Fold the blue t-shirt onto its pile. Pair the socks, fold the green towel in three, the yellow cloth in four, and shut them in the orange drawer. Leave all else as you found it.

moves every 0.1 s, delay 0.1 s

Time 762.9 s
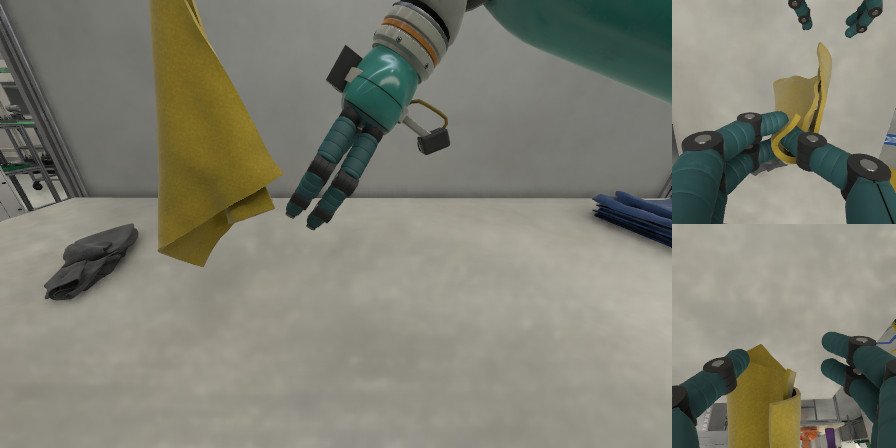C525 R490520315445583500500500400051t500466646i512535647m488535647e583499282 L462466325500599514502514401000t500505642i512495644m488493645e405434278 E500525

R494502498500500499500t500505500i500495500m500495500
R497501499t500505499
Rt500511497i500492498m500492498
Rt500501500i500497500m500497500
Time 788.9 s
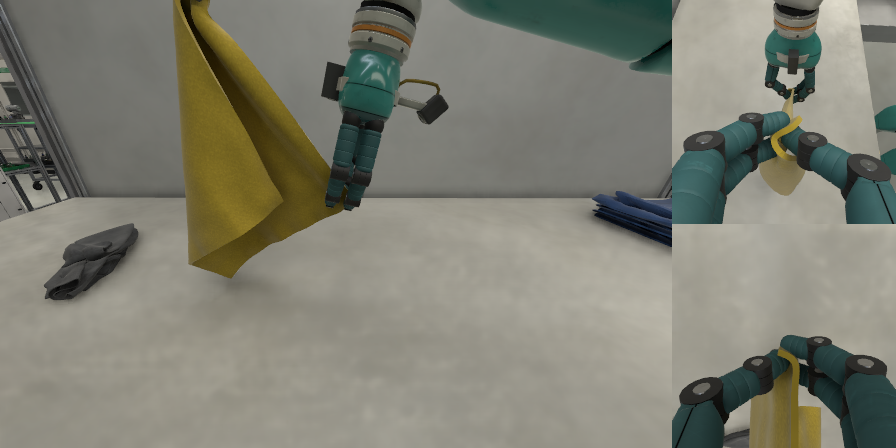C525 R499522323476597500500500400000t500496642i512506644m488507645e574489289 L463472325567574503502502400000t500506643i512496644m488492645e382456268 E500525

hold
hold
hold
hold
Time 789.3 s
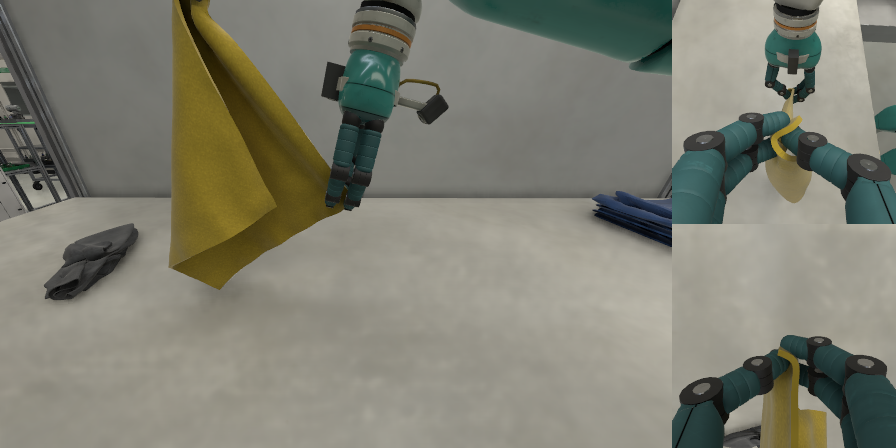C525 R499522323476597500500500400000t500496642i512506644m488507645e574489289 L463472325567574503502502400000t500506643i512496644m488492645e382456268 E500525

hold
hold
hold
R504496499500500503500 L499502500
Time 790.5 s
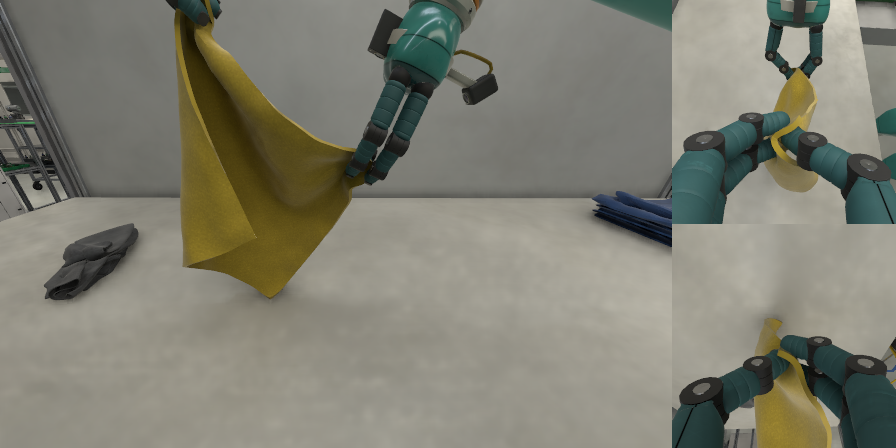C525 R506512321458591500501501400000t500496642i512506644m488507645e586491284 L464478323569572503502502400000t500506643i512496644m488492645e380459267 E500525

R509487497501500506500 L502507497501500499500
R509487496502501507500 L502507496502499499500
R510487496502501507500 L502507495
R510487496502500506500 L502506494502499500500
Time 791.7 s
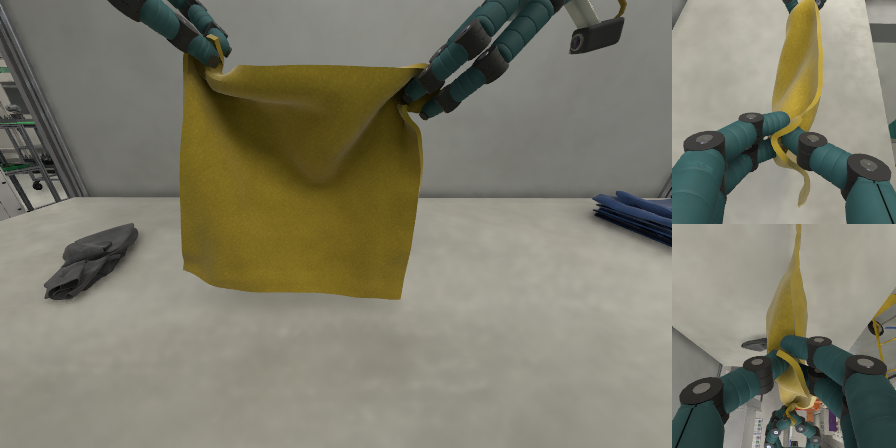C525 R519494315434574510497510401000t500496642i512506644m488507645e604494273 L468487316570570511505510401000t500506643i512496644m488492645e374461260 E500525

R511488495502500506500 L504507492
R506492497501500504500 L502504495
hold
R500500500
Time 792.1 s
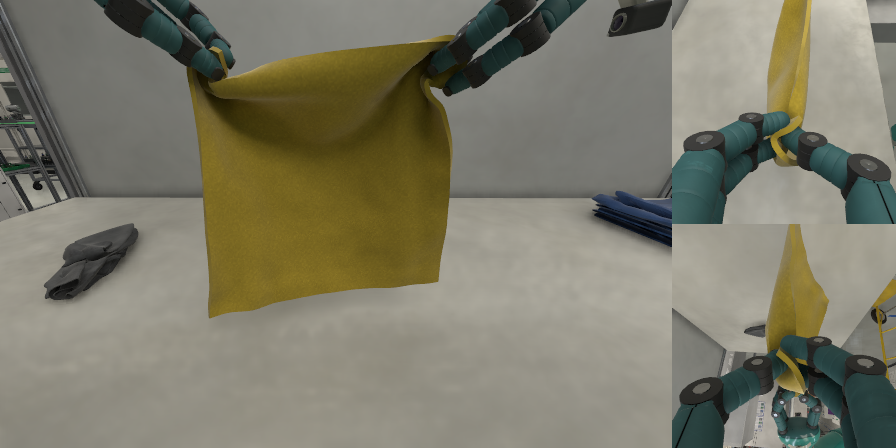C525 R522490313429569512496512401000t500496642i512506644m488507645e608495269 L469489313571569513506512401000t500506643i512496644m488492645e372462258 E500525

hold
hold
L500500500501500500500
L500500500
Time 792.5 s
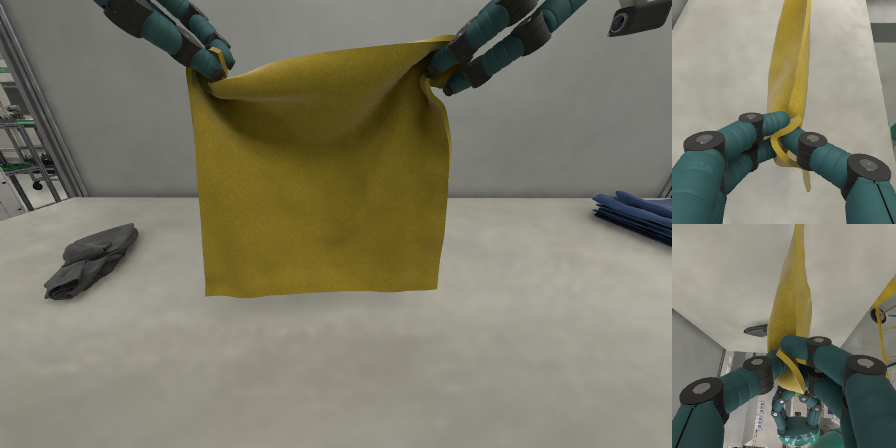C525 R522490313429569512496512401000t500496642i512506644m488507645e608495269 L469489313571569513506512401000t500506643i512496644m488492645e372462258 E500525

hold
hold
hold
hold
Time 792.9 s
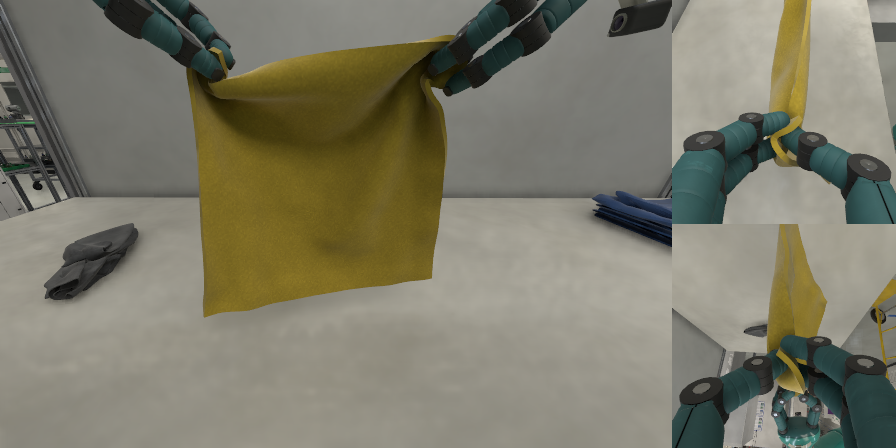C525 R522490313429569511496512401000t500496642i512506644m488507645e608495269 L469489313571569513506513401000t500506643i512496644m488492645e372462258 E500525

hold
hold
hold
hold
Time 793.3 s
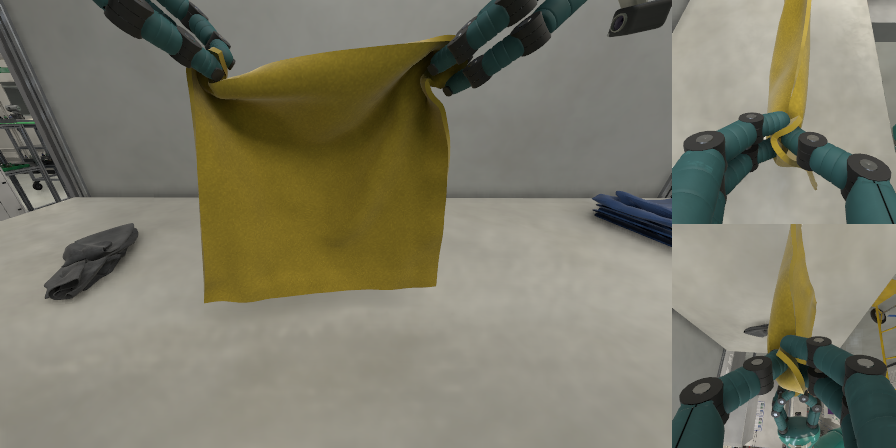C525 R522490313429569511496512401000t500496642i512506644m488507645e608495269 L469489313571569513506513401000t500506643i512496644m488492645e372462258 E500525

hold
hold
hold
hold
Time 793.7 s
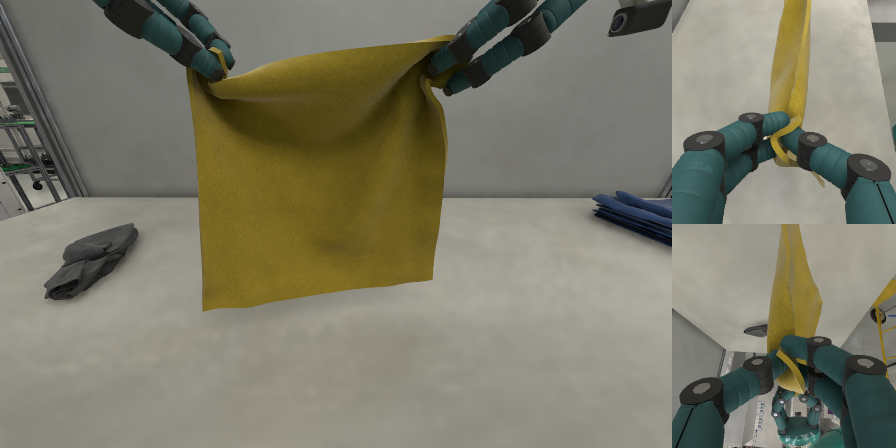C525 R522490313429569511496512401000t500496642i512506644m488507645e608495269 L469489313571569513506513401000t500506643i512496644m488492645e372462258 E500525

hold
hold
hold
hold
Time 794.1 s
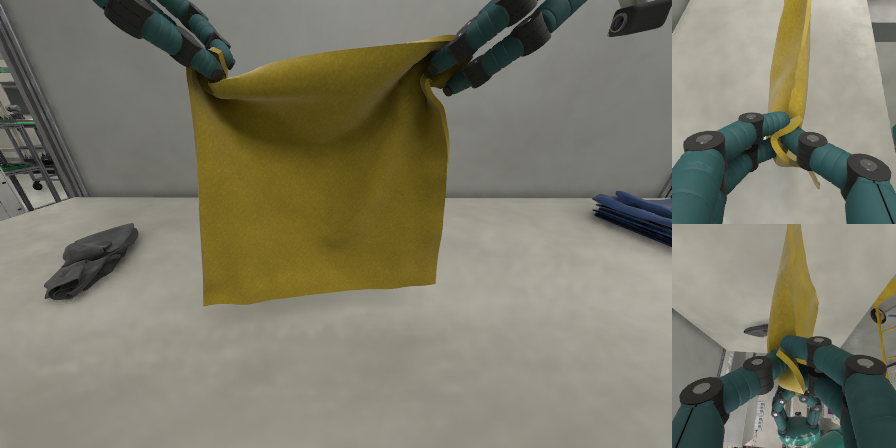C525 R522490313429569511496512401000t500496642i512506644m488507645e608495269 L469489313571569513506513401000t500506643i512496644m488492645e372462258 E500525

hold
hold
hold
hold
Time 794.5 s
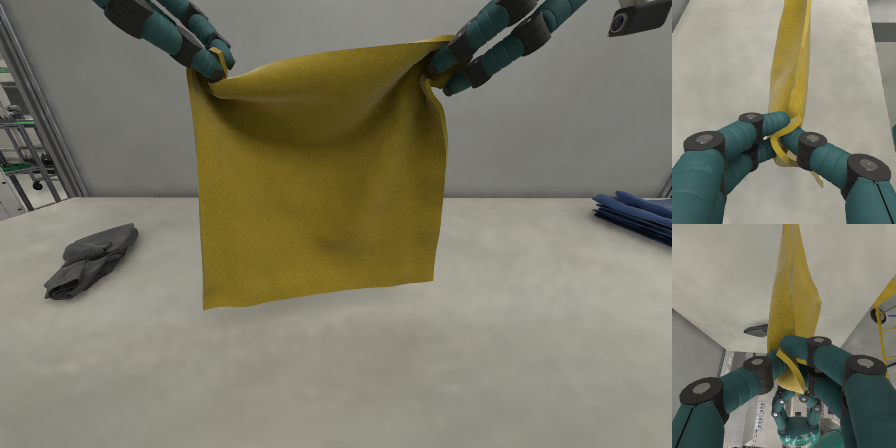C525 R522490313429569511496512401000t500496642i512506644m488507645e608495269 L469489313571569513506513401000t500506643i512496644m488492645e372462258 E500525

hold
hold
hold
hold
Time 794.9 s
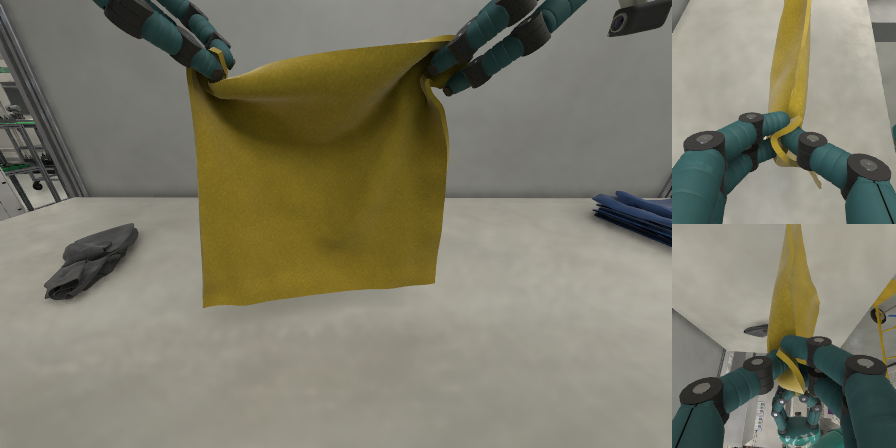C525 R522490313429569511496512401000t500496642i512506644m488507645e608495269 L469489313571569513506513401000t500506643i512496644m488492645e372462258 E500525

hold
hold
R500501493499500500500 L500501493498501500500
R500502486497499500500 L500503486496501500500
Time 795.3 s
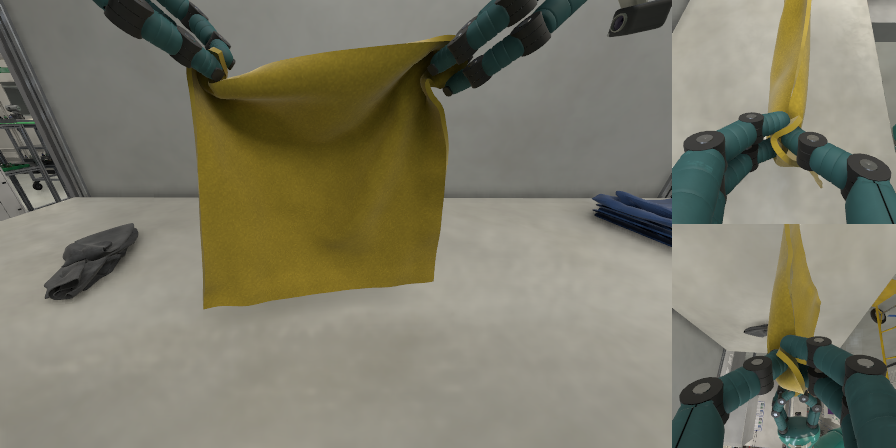C525 R522490312429569511496512401000t500496642i512506644m488507645e609495268 L469490312571569512505511401000t500506643i512496644m488492645e372462257 E500525

R500503484496498501500 L499504484496502500500
R500504487496498501500 L499505487496502500500
R501506490496498500500 L499506490496502499500
R501506493496498500500 L500507493496502499500
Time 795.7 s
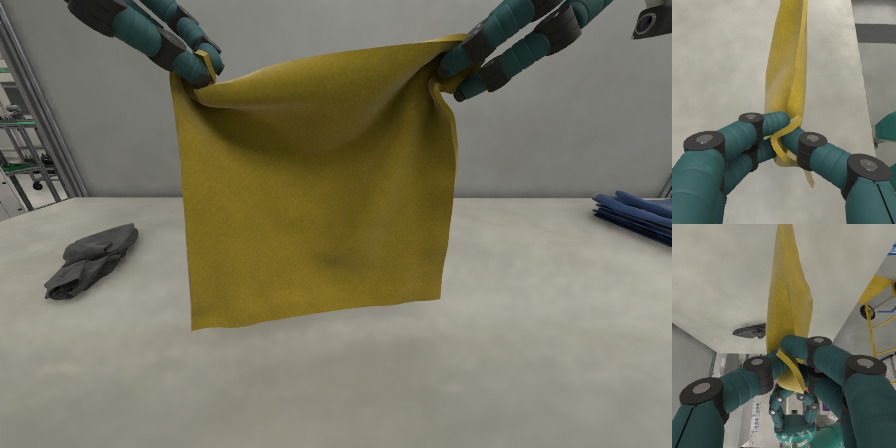C525 R522492307428569506498507400000t500496642i512506644m488507645e610497267 L469492306571570507503506400000t500506643i512496644m488492645e371462256 E500525

R500507495495498500500 L500507495496502500500
R500508497496499500500 L500508497496502500500
R500509500496499501500 L500509501497501500500
R500511503497499501500 L500511504497500500500
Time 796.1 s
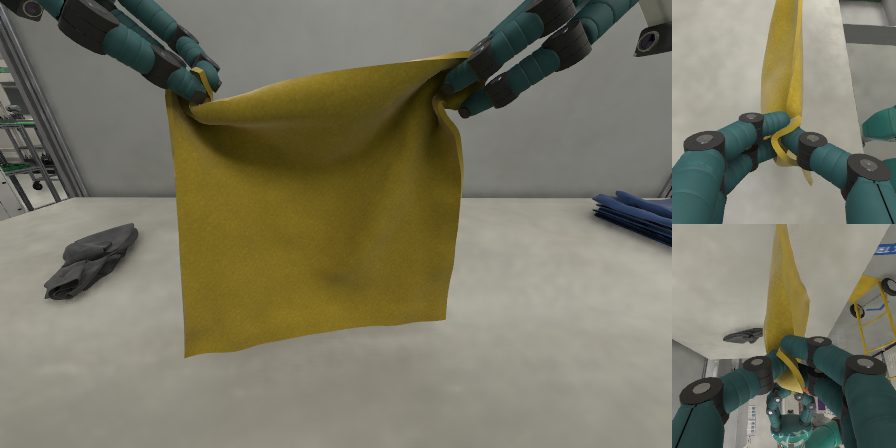C525 R522495305428570500500500400000t500496642i512506644m488507645e610498266 L469495304572569501501500400000t500506643i512496644m488492645e371464256 E500525

R500512506497500500500 L500513506497500500500
R499514508497500500500 L500514508497500500500
R500515510497500500500 L500514510497500500500
R500514510497500500500 L500514510497500500500e505505507
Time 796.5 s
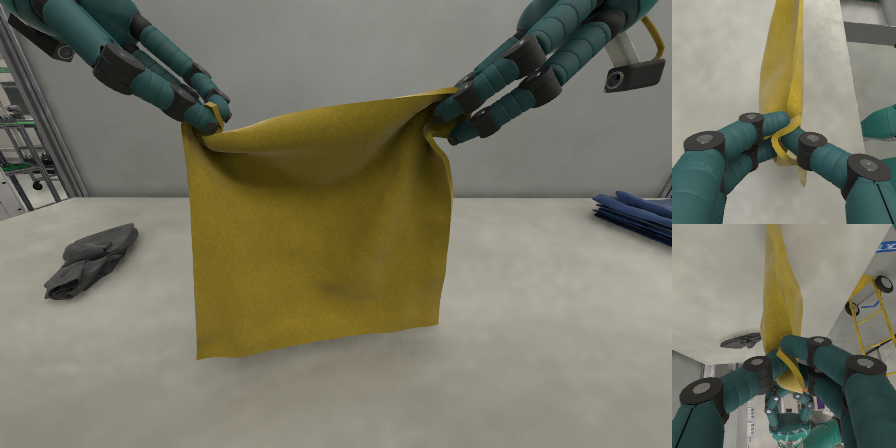C525 R522501308428569496501495400000t500496642i512506644m488507645e608501266 L469501307572569497501496400000t500506643i512496644m488492645e372467258 E500525

R500513511 L500514510
R500513511499501499500 L500512511499500500500
R500513511 L500513512
R500513512499500500500 L500513513499500500500
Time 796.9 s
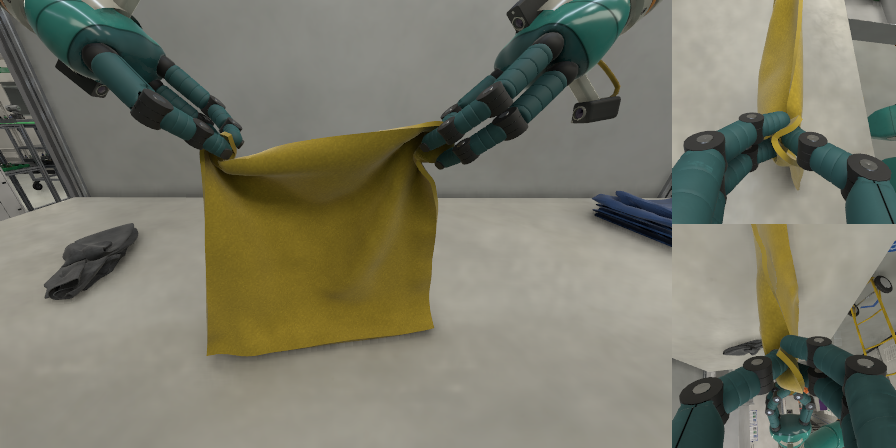C525 R522507312428569495500493400000t500496642i512506644m488507645e606503267 L469506312572569495500493400000t500506643i512496644m488492645e374470262 E500525

R500512514 L500513514
R500512515499500500500 L500512514499499500500
R500512514 L500512514
R500512514499500500500 L500513514499500501500
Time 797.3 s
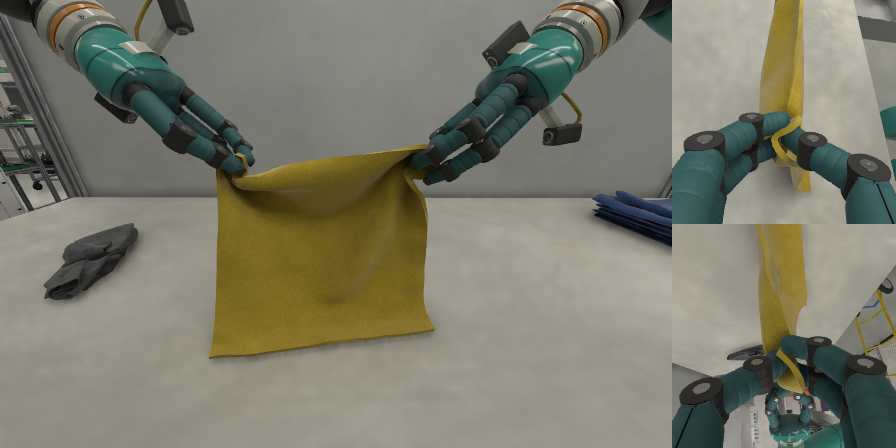C525 R522512319428569493501491400000t500496642i512506644m488507645e604504268 L469512318572569495501491400000t500506643i512496644m488492645e378474265 E500525

R500512515 L500513515
R500513515 L500512515
R500513514 L500512514
R501512514502500499500 L500512514502500500500
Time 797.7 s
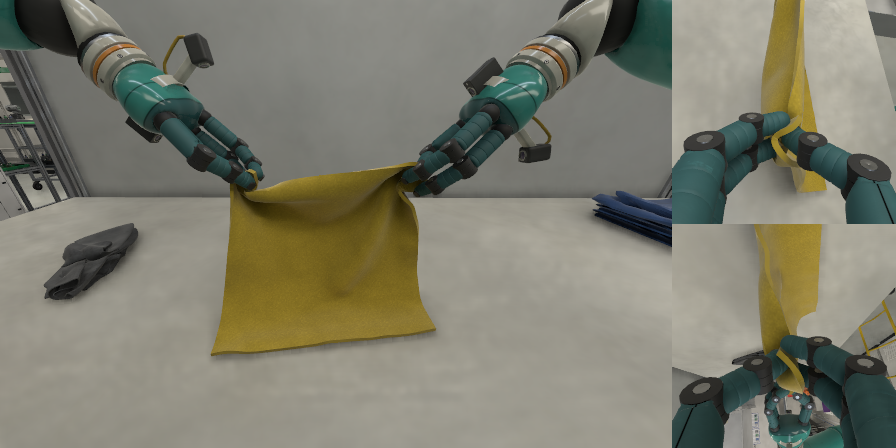C525 R522518325428569493501490400000t500496642i512506644m488507645e600505270 L469517325572569494500491400000t500506643i512496644m488492645e382478269 E500525

R500512514503500499500 L500512514503500500500
R500512514503500499500 L500512514503499501500
R500512514503501499500 L500513514503499501500
R500512514503501500500 L500512514503500500500
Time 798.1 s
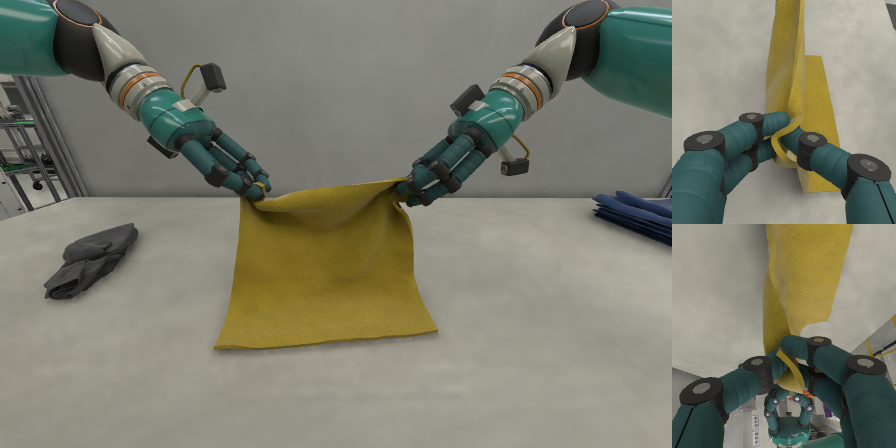C525 R522523331429570495501494400000t500496642i512506644m488507645e597506272 L469523331571570497501494400000t500506643i512496644m488492645e385481271 E500525

R500513514503500500500 L500513514503500500500
R500512514503500499500 L500512515503500501500
R500512515503500499500 L500512515503500501500
R500512514503500500500 L500511514
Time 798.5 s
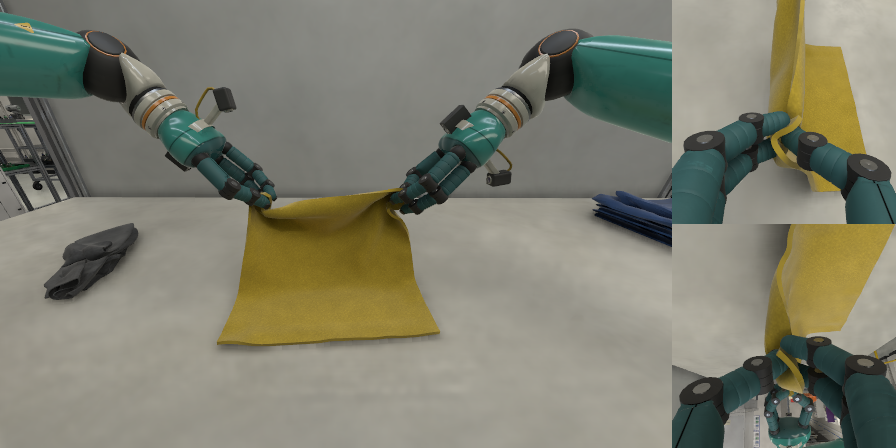C525 R522528338429571499500498400000t500496642i512505644m488507645e594506274 L469528338571571499501499400000t500506643i512496644m488492645e389484274 E500525

R500507508 L500508508502500500500
hold
L500499500
hold
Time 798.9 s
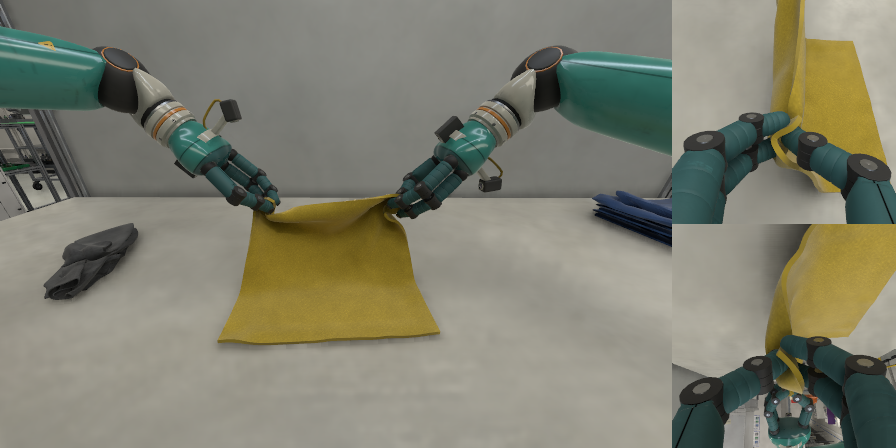C525 R522531341429570500501501400000t500496642i512505644m488507645e592507275 L469531341571571501500501400000t500506643i512496644m488492645e391486275 E500525

hold
hold
R500504499504500499500 L499505498503500501500
R500508497507500499500 L499509495507500501500
R500510494509500499500 L499510493509500501500
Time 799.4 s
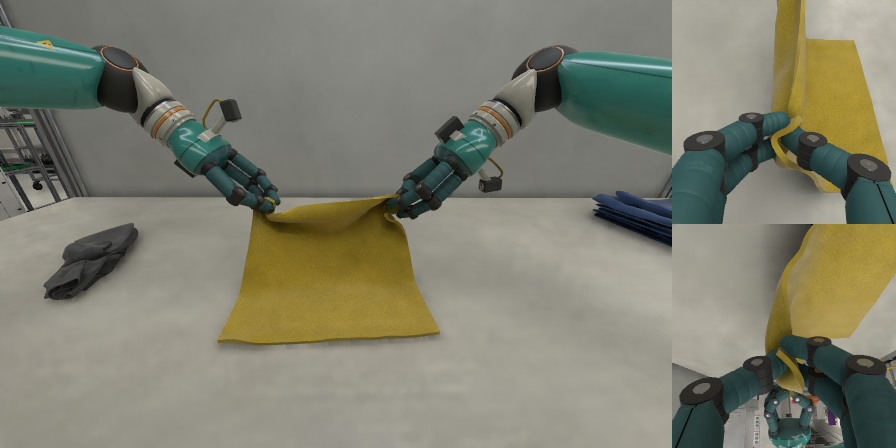C525 R522531341429571502500503400000t500496642i512505644m488507645e593507274 L469531341570571502500503400000t500506643i512496644m488492645e391486275 E500525

R500510494509500499500 L499508493509499500500e487500489
R500510494509500499500 L499509492508499500500
R500509493509500500500 L499509491508500501500
R501509491508500500500 L500509489508500501500
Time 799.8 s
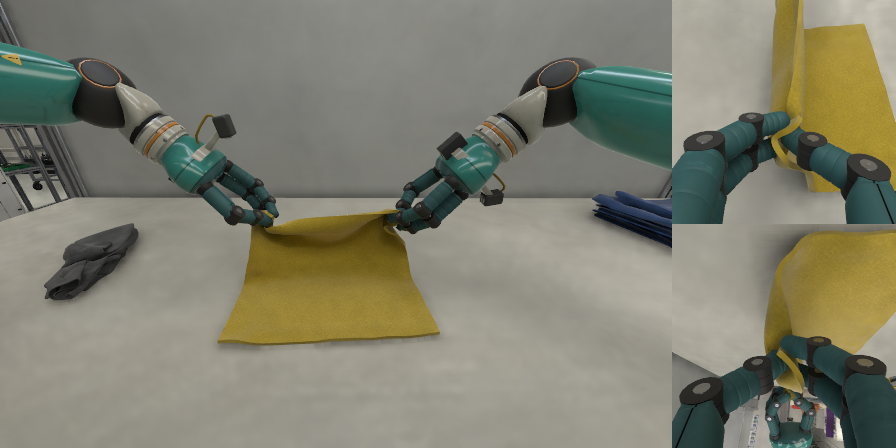C525 R522536339431571511500516401000t500496642i512505644m488507645e596512268 L468536338570571512501516401000t500506643i512496644m488492645e385487270 E500525

R501508490507500499500 L500508488507500501500
R500508488507500499500 L500508487507500501500i500517491
R499508487507500499500 L499508486507500501500
R500507487507500499500 L500507485507500501500
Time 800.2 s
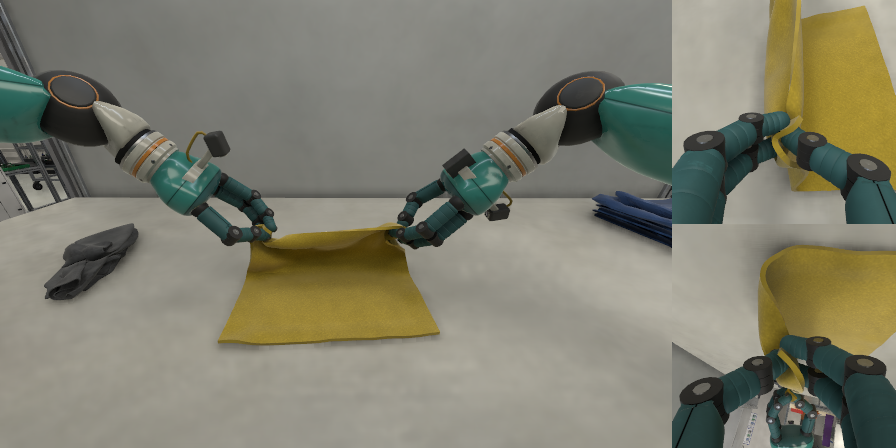C525 R522540334432570520501528404000t500496642i512505644m488507645e600516262 L468540333568570520501527404000t500506643i512496644m488492645e381487265 E500525

R500507486507500499500 L500507484507500501500
R500508486506500499500 L500507485507500501500
R500508487506500499500 L500507486506500500500
R500507489505501499500 L500507487505500500500
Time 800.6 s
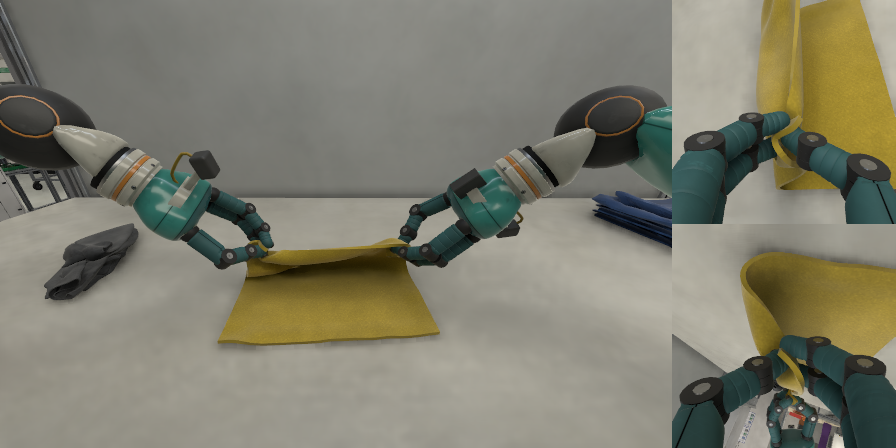C525 R522543328433569527501537407000t500496642i512505644m488506645e604520255 L468543326567569528500537407000t500506643i512496644m488492645e376487260 E500525

R500507489504501500500 L500507489503500501500
R500507490503500500500 L501507489503499501500
R501507490503500499500 L501507489503499501500
R500507490503500499500 L500507489502500501500
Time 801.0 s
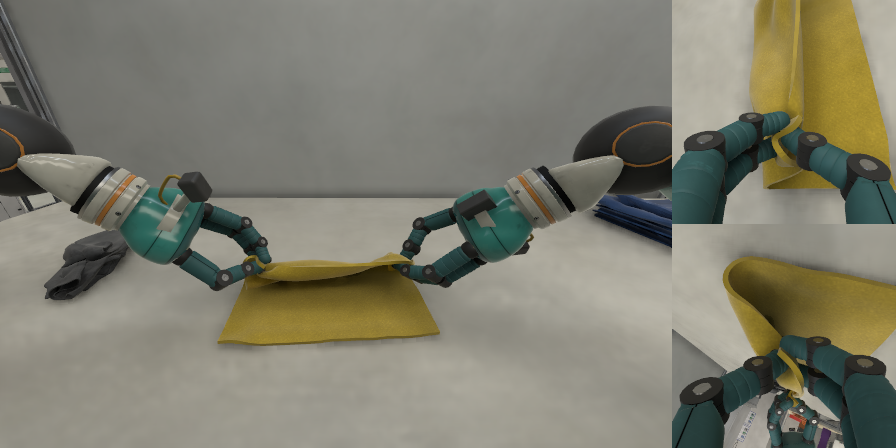C525 R522547323434568532501544410000t500496642i512505644m488506645e607523248 L468547321565568533501544410000t500506643i512496644m488492645e373488256 E500525

R500507490502500499500 L499506490502500501500e497500495
R500506491502500499500 L500506490503500500500e497501494
R500506491503501499500 L500506490503500500500e497505494
R500507491503501500500 L500507490503500501500e497507494
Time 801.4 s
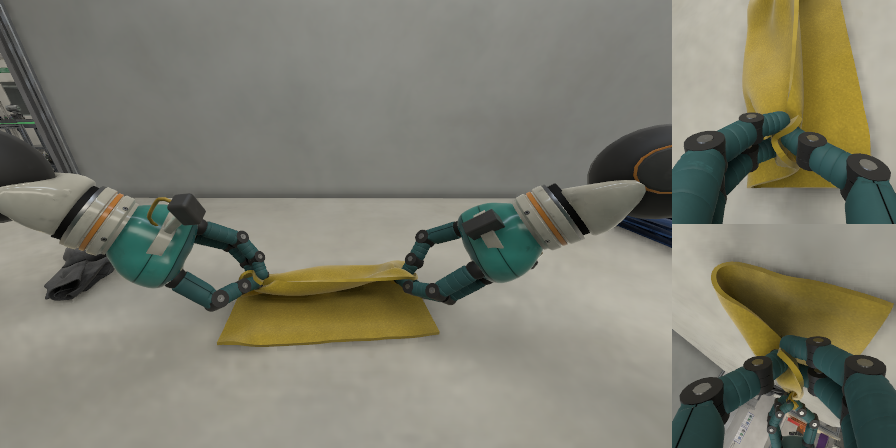C525 R522549320435568535501547412000t500496642i512505644m488506645e608524244 L468549317565567536501547412000t500506643i512496644m488492645e372489254 E500525

R500506492503500500500 L500505492503499501500
R500501496 L500501496
hold
hold
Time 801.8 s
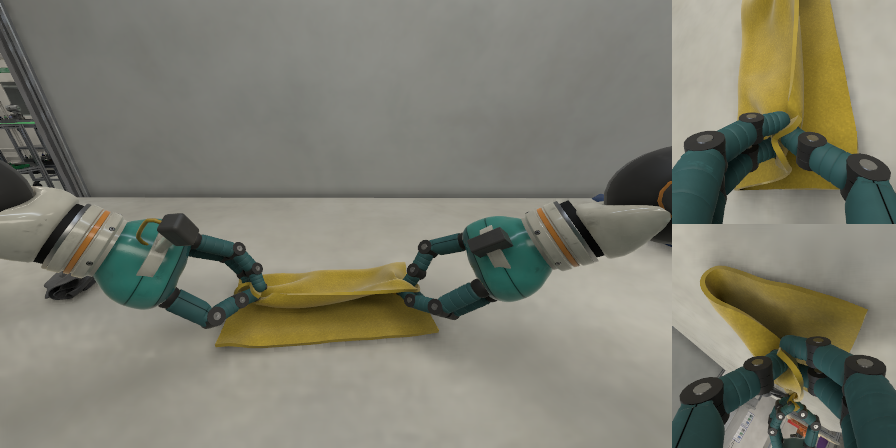C525 R522551316435566538501550413000t500496642i512505644m488506645e609526240 L468551314564567539501550413000t500506643i512496644m488492645e371491252 E500525

hold
hold
hold
hold
R500502497503501499500 L500502497503500501500
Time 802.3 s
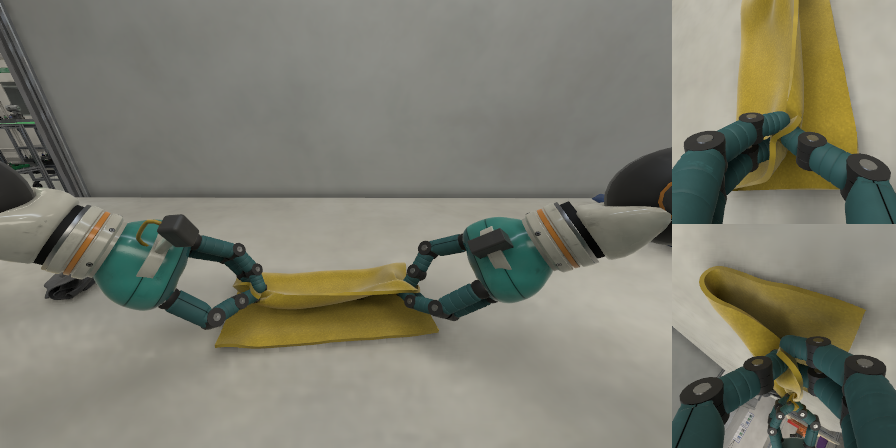C525 R522551316435566538501550413000t500496642i512505644m488506645e609526240 L468551314564567539501550413000t500506643i512496644m488492645e371491252 E500525

R500504495506501499500 L500503493506500501500
R500504494507500499500 L499503491507500500500
R501503494507500499500 L499503492507499500500
R501503495507501499500 L499504493507499501500
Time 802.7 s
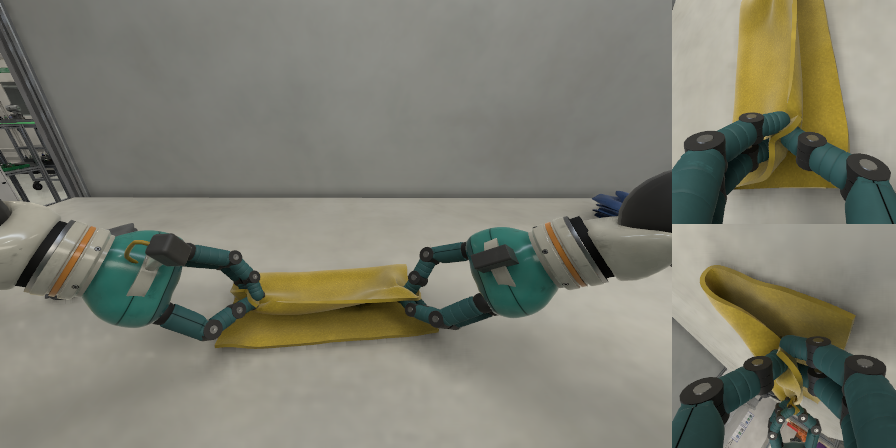C525 R522553315437564543501557418000t500496642i512505644m488506645e610527237 L468552311563564544500557418000t500506643i512496644m488492645e370495248 E500525

R501503494507501499500 L499503492507499501500
R500503494507501499500 L499503492508499501500
R500503495507501499500 L499503493507500501500
R500502497 L499502496504500500500
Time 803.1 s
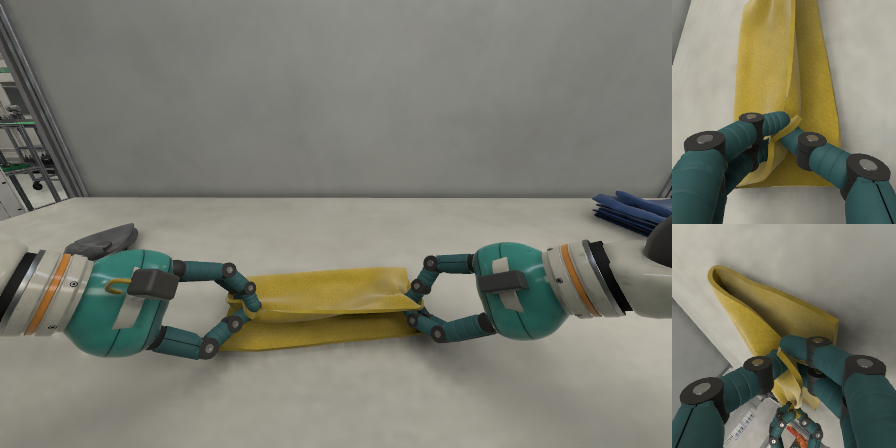C525 R523554312438560551501565424000t500496642i512505644m488506645e610530231 L468554308561560551500565424000t500506643i512496644m488492645e370502241 E500525

hold
hold
R501500500
hold
R500499502t500516491i500487494m500486494 L500500501t500483490i500512494m500517492
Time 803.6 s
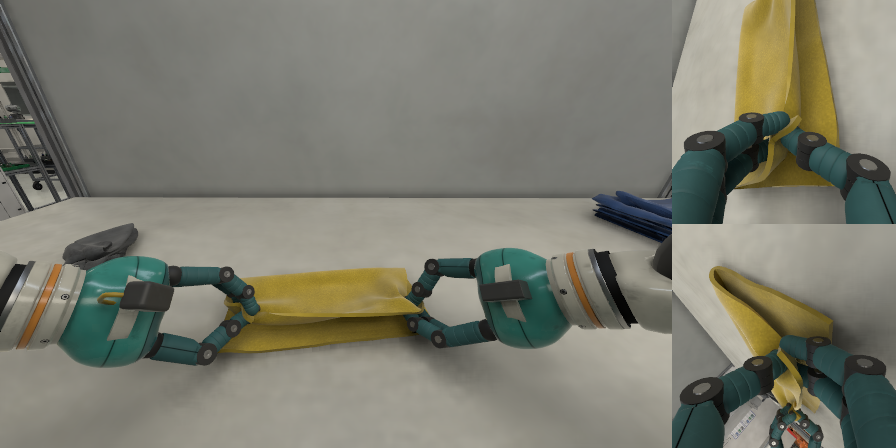C525 R523554312439559552501567425000t500496642i512505644m488506645e610530229 L468554307562558553500567426000t500506643i512496644m488492645e369504239 E500525

R500499503t500502499i500499499m500497499 L500500503t500497498i500500499m500505498
R500499503t500492503i500506502m500505502 L500500504t500507502i500492502m500496501
R501499503t500489503i500509502m500508501 L500499503t500510503i500489503m500493501
Rt500487503i500509502m500509501 Lt500511503i500488503m500493501
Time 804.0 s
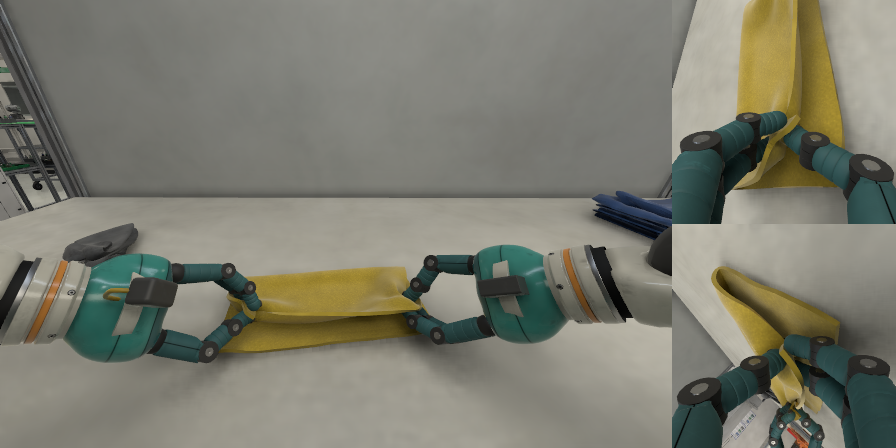C525 R523554313439559552501567425001t500492644i512509646m488509646e610530230 L468554308562558553500567426002t500510644i512492645m488489646e370504239 E500525

R500499502t500493501i500506501m500506501 L499499501t500509502m500494501
R500498502501499501500t500496500i500504500m500504500 L500498501t500504500i500496500m500496500
R500498501t500497500i500504500m500503500 L500498502t500503500i500497500m500496500
R500498500500500500500t500497500m500503500 L500498501500499501500i500497500
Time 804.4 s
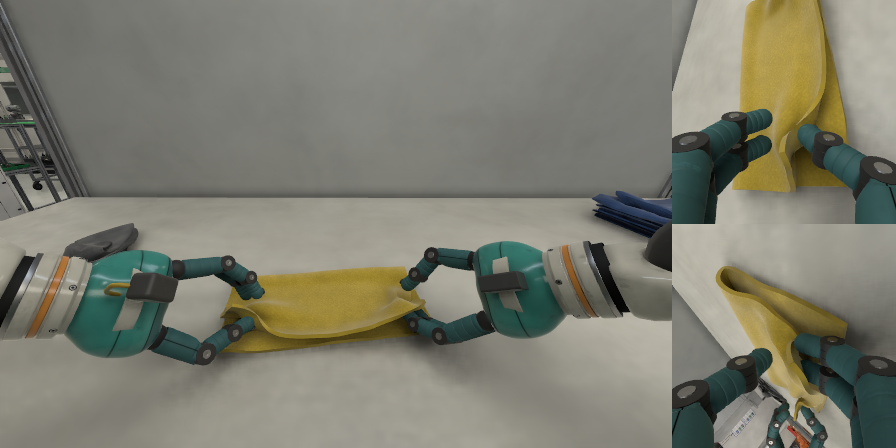C525 R523553314438558552501567426018t500481646i512517647m488517647e610529230 L468553309562558553500567426020t500520646i512482647m488482647e370503240 E500525

R500498500t500497500i500504500m500504500 Lt500503500i500496500m500497500
R500498500t500497500i500504500m500504500 L500498500500500500500t500503500m500497500
R501498500t500497500 L500497500i500497500m500497500
R502497500m500502500 L498497499
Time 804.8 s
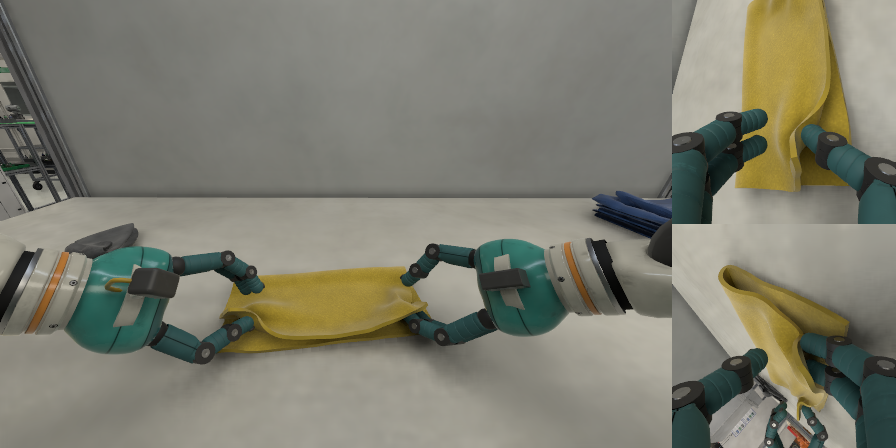C525 R523552314438559552501567426026t500478646i512521647m488521647e610529231 L468552309561559553500567426026t500523646i512479647m488479647e370503240 E500525

R504497499t500498500i500501500 L496498498t500501500
R507497497m500501500 L493497497
R510497495i500501500m500501500 L491497495t500501500i500499500m500499500
R512497494 L488497494
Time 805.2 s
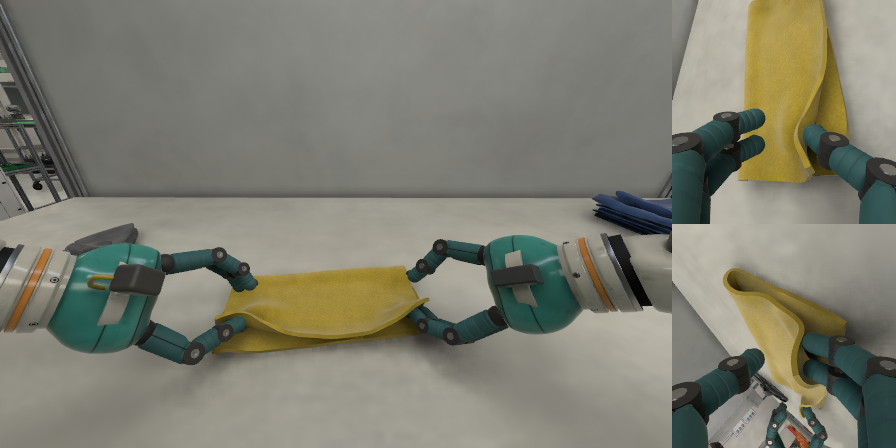C525 R525551313438559552501567426029t500476646i512523647m488523647e612528230 L465551308561559553500567426029t500524646i512477647m488477647e368501239 E500525

R514497493t500499500i500501500m500501500 L486496493t500501500i500499500m500499500
R516496492 L485496492
R515497492 L486496493
R509498495 L491498496
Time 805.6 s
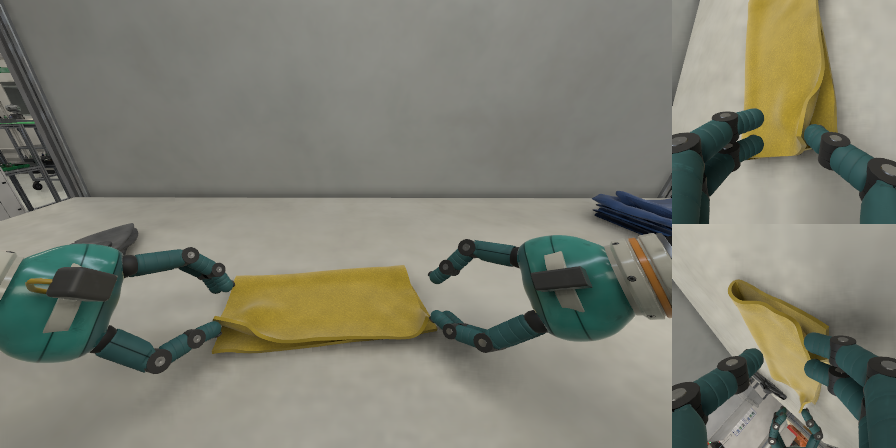C525 R532549310438559552501567426031t500475646i512523647m488524647e618524226 L459550305561559553500567426031t500525646i512477647m488477647e364495235 E500525

hold
L500500500
hold
R501499500t500499500i500501500m500501500 L499499499t500501500i500499500m500499500
R504495500497502500500e500500499 L496495498498499501500
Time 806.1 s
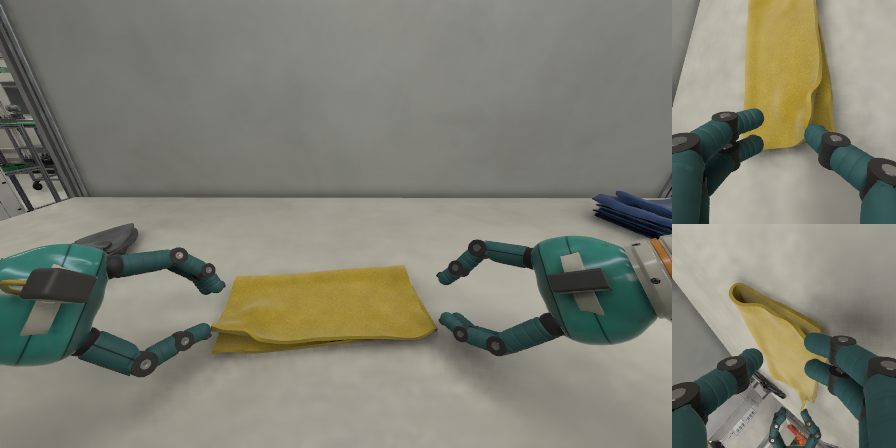C525 R533549309438559552501567426031t500475646i512524647m488524647e620521224 L458549304561559553500567426031t500525646i512476647m488476647e363493233 E500525

R508491499495504499500t500499500i500502500m500502500 L493491497495497501500t500502500i500498500m500498500
R510490499494504499500t500499500 L493490498494497501500
R511491499494504499500t500499500 L495491498493496501500
R510491500493504499500t500499500 L499490500492493501500e500491507
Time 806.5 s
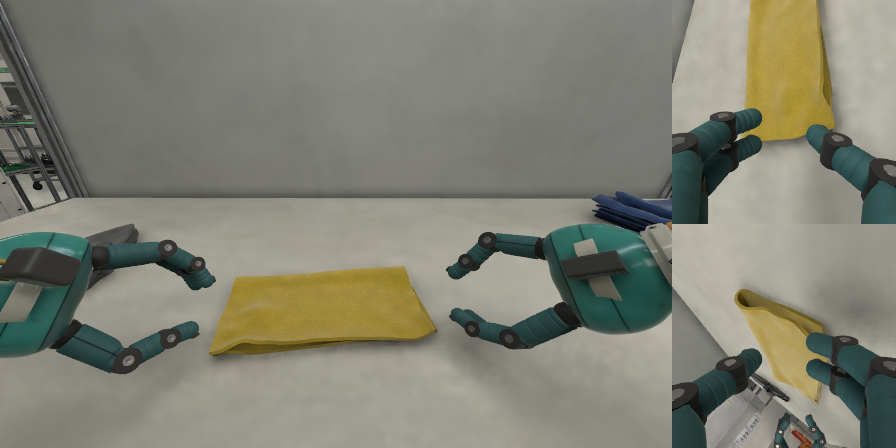C525 R536546308441562551498562422034t500474646i512525647m488525647e621520225 L455546303558563552502562422034t500526646i512475647m488475647e362488233 E500525

R510491501492504499500t500498500i500501500m500501500 L502491501491489501500t500501500i500499500m500499500e503499510
R511491501492504498500t500499500 L506491503490488501500
R511491501492504498500t500499500i500502500m500502500 L508490504490488501500t500501500i500498500m500499500
R511492501491504499500 L510490505490487502500
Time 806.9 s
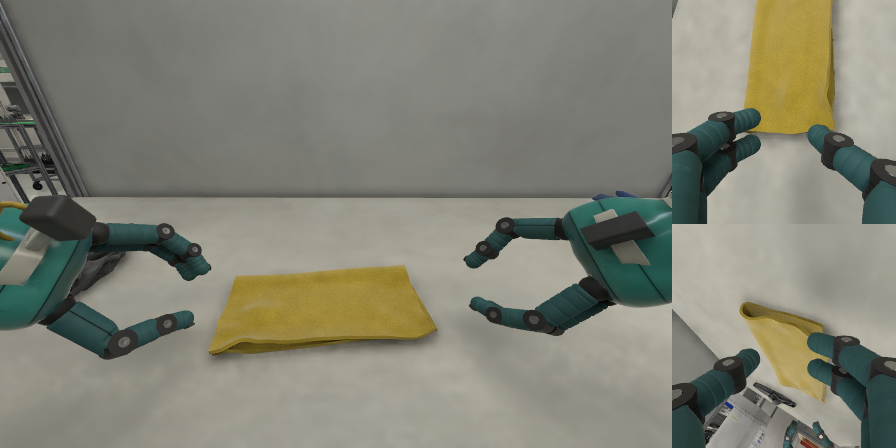C525 R542542308446570547494552415037t500472646i512526647m488526647e624514229 L456541303549571550515550415037t500527646i512474647m488474647e364487240 E500525

R511493502491504499500t500499500 L512491506490487502500t500501500m500499500
R511493502492504499500 L514491506490488501500
R511493501492505499500t500498500i500501500m500501500 L515492507490488501500t500502499i500499499m500498499
R511493501491505498500 L517492507490487501500
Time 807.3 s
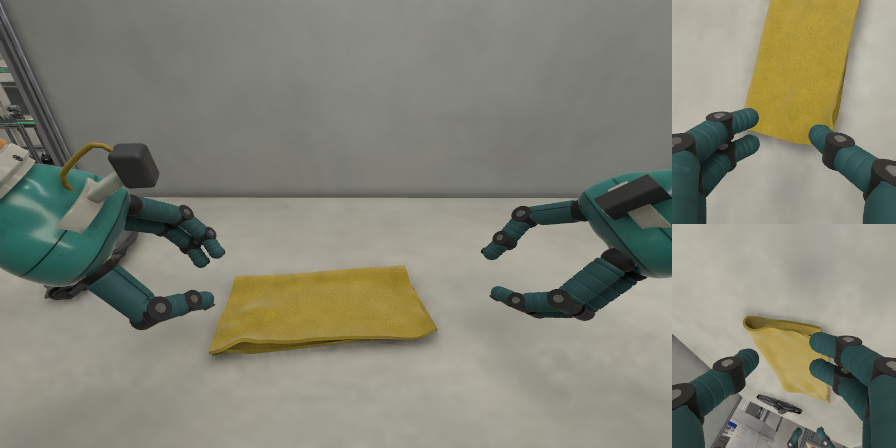C525 R546539309449576541490542410039t500472646i512528647m488528647e625511232 L461538305539579548529539413038t500528646i512472647m488473647e369491248 E500525

R511493502491504498500i500502500m500501500 L518493507490487502500t500501500m500498500
R511493502492504499500 L518494508490488502500i500499500
R510494502492504499500t500499500m500501500 L519494509490488501500t500501500i500499500
R510494502491504499500 L519495508490487501500
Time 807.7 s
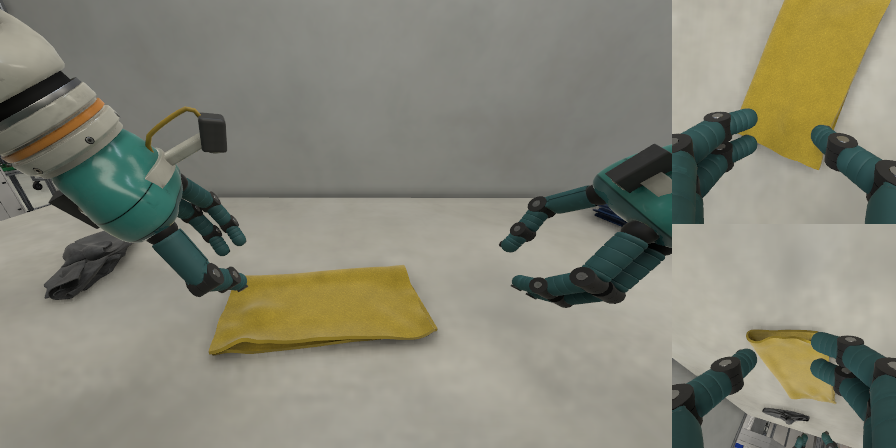C525 R551536309454582534484530406041t500470646i512529647m488529647e626506236 L468535309529586542545527415041t500530646i512472646m488471647e380495262 E500525

R510495501491504498500t500498500i500501500m500502500 L519496507490487502500t500501500i500498500m500499500
R509495501492505498500 L519497507490488502500i500499500
R508495501492504499500 L519498507491488501500
R509496501493503498500 L519499506492486501500
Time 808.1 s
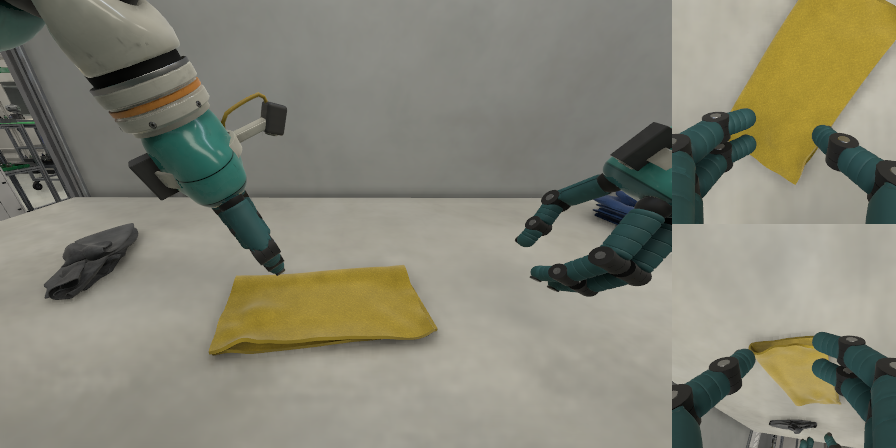C525 R555534310458587526478519404044t500469646i512530647m488530647e627502240 L476533312520592533561515422043t500531645i512470646m488470647e394495274 E500525

R509496501495502498500i500501500 L521500506494484502500
R509496501496501498500 L523502507495484503500
R509496502497501497500m500501500 L525503507495484502500
R509496502497501497500 L527503507495484502500
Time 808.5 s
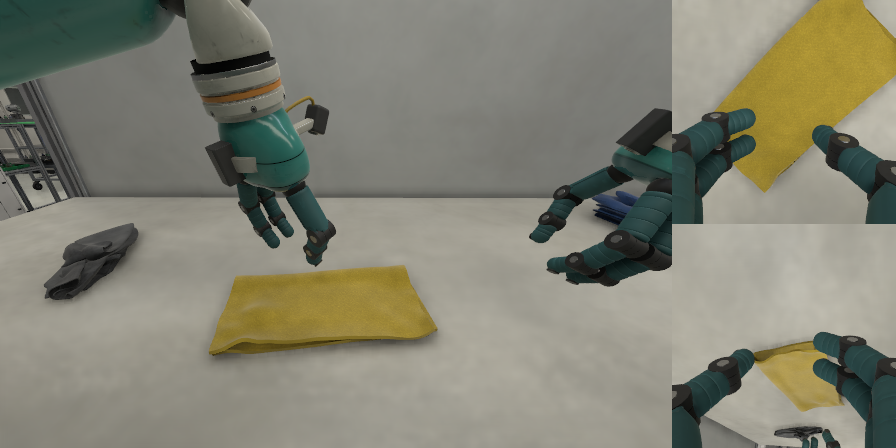C525 R559532310461590520475511404045t500468646i512531647m488530647e627499242 L485534315510596527577510437043t500531646i512470646m488470647e409496282 E500525

R509496501496501497500t500499500 L529503507495484502500
R509496501496501498500 L530504507495485502500e539490511
R509496501496501498500i500501500m500501500 L530505507495485502500e538482511
R508497501496501497500 L529505507495484502500e538486507
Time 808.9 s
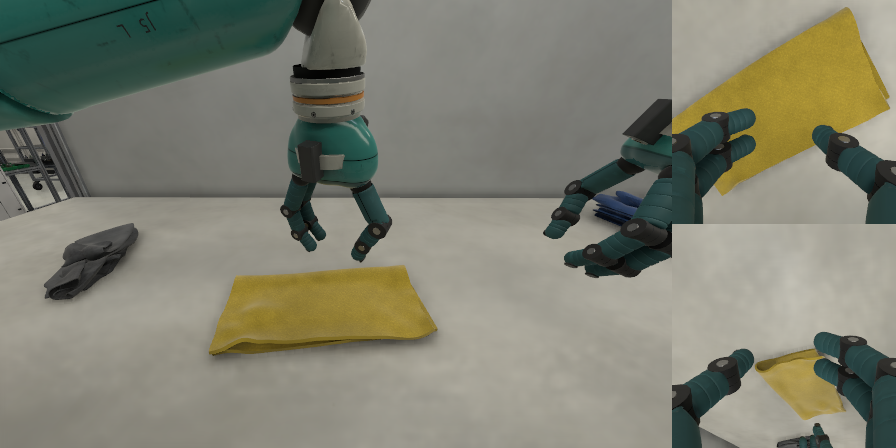C525 R563530311465592516474507404046t500468646i512531647m488531647e627496244 L497535318501598520590508457043t500531646i512470646m488470647e426494287 E500525

R508498501496502497500 L528506507495484502500
R507497501496501498500 L526507507495484502500
R506497501496501498500t500499500i500501500m500501500 L525507507495484502500
R505498501497501497500 L523507506495484502500
